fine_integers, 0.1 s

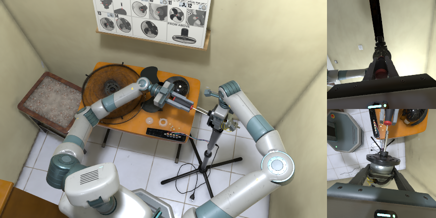R 640 -181 984, 0 -2 -100, 100 -2 0, 81. L 640 -16 953, 1 -100 2, 100 0 -1, 30. Base. Camera 37 -263 2259, 36 24 -90, 50 -87 -3
63966,-18125,98393,22320,21918,-215,8148,64027,-1580,95299,11839,11991,-12227,2993,0,0,0

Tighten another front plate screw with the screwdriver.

63987,-18036,98402,22303,21931,-182,7145,64021,-1943,95400,14136,7271,-7251,2014,1,-6,-5
